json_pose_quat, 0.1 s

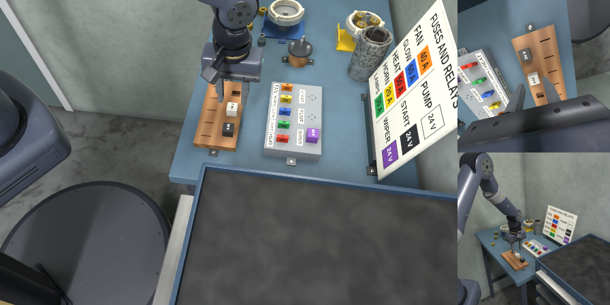R 457 -246 65, 0 0 -100, -53 85 0, 39. Base. Camera 86 -571 605, 40 37 -84, 66 -75 -1
{"arm": {"position": [0.457, -0.246, 0.065], "rotation": [0.001, 0.275, -0.961, -0.002], "gripper": 0.039}, "base": [0.000, 0.000, 0.000]}

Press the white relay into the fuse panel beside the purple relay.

{"arm": {"position": [0.456, -0.245, 0.063], "rotation": [0.001, 0.279, -0.960, -0.002]}}
